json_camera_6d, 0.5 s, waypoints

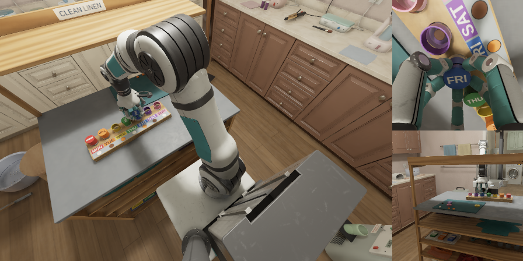R -313 -91 759, -3 51 86, -72 59 -38, 36, tips 0 -26 146, 24 -8 146, 15 21 146, -16 22 146, -26 -8 146. Base. Camera 676, 0 -52 -85
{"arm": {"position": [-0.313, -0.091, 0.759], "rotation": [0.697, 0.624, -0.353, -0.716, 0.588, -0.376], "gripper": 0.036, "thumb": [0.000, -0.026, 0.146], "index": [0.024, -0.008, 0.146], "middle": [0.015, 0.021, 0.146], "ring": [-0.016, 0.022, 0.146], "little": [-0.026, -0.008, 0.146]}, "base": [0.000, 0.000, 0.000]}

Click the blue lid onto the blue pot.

{"arm": {"position": [-0.312, -0.081, 0.774], "rotation": [0.698, 0.623, -0.353, -0.716, 0.589, -0.375], "gripper": 0.021, "thumb": [0.000, -0.013, 0.140], "index": [0.006, -0.002, 0.137], "middle": [0.005, 0.006, 0.138], "ring": [-0.006, 0.008, 0.138], "little": [-0.009, -0.004, 0.138]}, "base": [0.000, 0.000, 0.000]}
